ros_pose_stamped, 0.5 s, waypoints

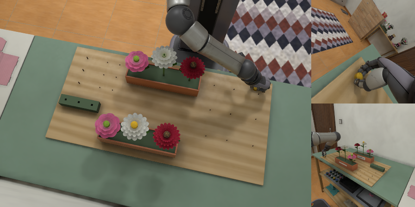R 382 234 803, 0 0 -100, -13 99 0, 16, tips 13 25 104, 20 54 105, 5 54 105, -9 34 54. Base. Camera 886 -65 1859, -31 -8 -95, -21 98 -1
pose: {position: {x: 0.3820, y: 0.2335, z: 0.8029}, orientation: {x: -0.063, y: 0.998, z: -0.001, w: 0.002}}
gripper: {position: 0.0163}
thumb: {thumb_x: 0.0128, thumb_y: 0.0252, thumb_z: 0.1044}
index: {index_x: 0.0200, index_y: 0.0539, index_z: 0.1053}
middle: {middle_x: 0.0053, middle_y: 0.0544, middle_z: 0.1051}
ring: {ring_x: -0.0086, ring_y: 0.0340, ring_z: 0.0541}
base: {forward: 0.0000, left: 0.0000, turn_left: 0.000}

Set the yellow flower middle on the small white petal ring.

pose: {position: {x: 0.3823, y: 0.2334, z: 0.8230}, orientation: {x: -0.063, y: 0.998, z: -0.001, w: 0.002}}
gripper: {position: 0.0013}
thumb: {thumb_x: 0.0132, thumb_y: 0.0332, thumb_z: 0.1023}
index: {index_x: 0.0194, index_y: 0.0504, index_z: 0.1043}
middle: {middle_x: 0.0052, middle_y: 0.0510, middle_z: 0.1038}
ring: {ring_x: -0.0086, ring_y: 0.0339, ring_z: 0.0511}
